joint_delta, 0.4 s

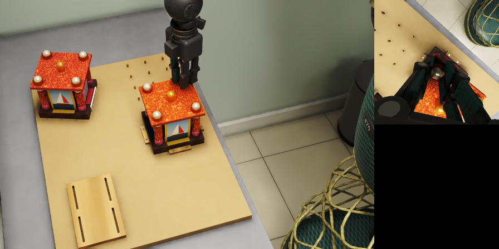R joints 156 13 5 125 -23 -34 165, 594 -245 161, -1 1 -100, -55 83 1, 21. Torso joints 594. Camera 691 693 1077, -7 -64 -76, -99 11 0

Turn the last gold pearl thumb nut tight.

R499518511500466490293515
